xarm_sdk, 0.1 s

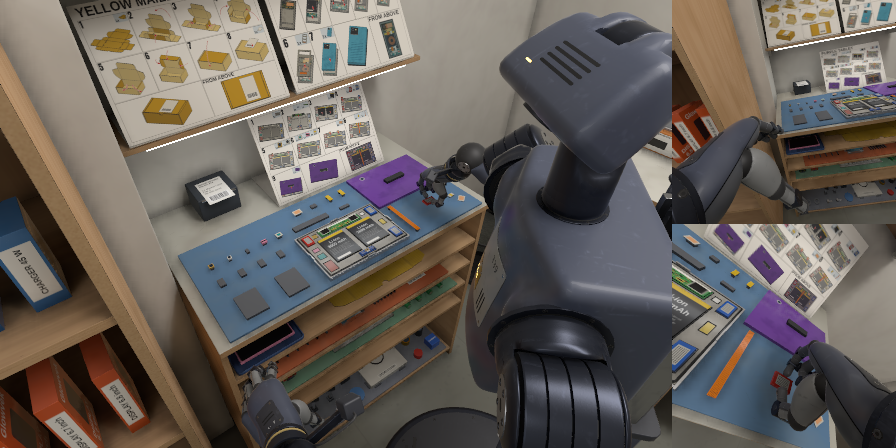R 213 -529 46, 0 -1 -100, 68 -73 0, 9, tips 18 30 107, 18 63 108, 7 45 63, -10 42 56, -22 41 51. L 391 145 145, -4 -56 -83, -84 46 -27, 96, tips 15 12 123, 21 -106 124, 4 -106 125, -13 -107 122, -28 -104 102. Camera 219 468 817, 20 -73 -66, -97 -23 -4
right.set_servo_cartesian([213.3, -529.4, 45.6, 179.8, 0.4, 42.8])
right.set_gripper_position(76)
right.move_thumb(17.6, 30.1, 106.5)
right.move_index(17.8, 62.7, 108.1)
right.move_middle(6.6, 44.7, 62.8)
right.move_ring(-10.2, 42.1, 56.3)
right.move_little(-21.8, 41.4, 51.4)
left.set_servo_cartesian([391.1, 144.7, 144.7, -161.7, -29.1, -127.9])
left.set_gripper_position(850)
left.move_thumb(15.0, 12.0, 123.1)
left.move_index(21.1, -105.7, 124.2)
left.move_middle(4.0, -106.2, 125.3)
left.move_ring(-12.6, -106.9, 121.5)
left.move_little(-28.2, -104.4, 102.2)

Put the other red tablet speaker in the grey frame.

right.set_servo_cartesian([245.3, -489.6, 52.6, 180.2, 0.1, 56.8])
right.set_gripper_position(0)
right.move_thumb(17.6, 34.3, 104.1)
right.move_index(18.8, 56.5, 105.4)
right.move_middle(6.6, 44.7, 62.7)
right.move_ring(-10.1, 43.7, 55.5)
right.move_little(-21.1, 40.7, 51.5)
left.set_servo_cartesian([391.3, 144.6, 144.7, -161.7, -29.1, -127.8])
